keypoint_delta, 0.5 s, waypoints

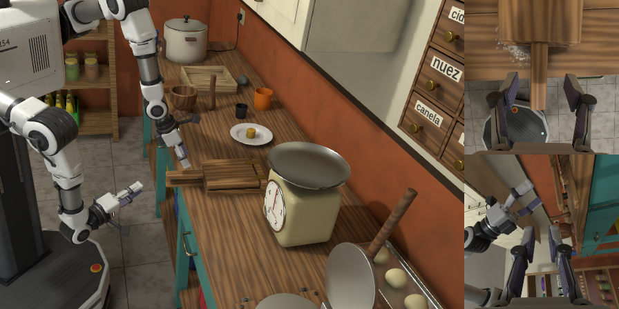R -207 843 1066, 64 -11 76, -13 96 25, 19. L -72 803 1201, 44 89 9, 20 0 -98, 62. Camera 1754, 6 54 84, 99 -10 0

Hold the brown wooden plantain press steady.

R557555550473526527483529508 L499501500500499501501499501
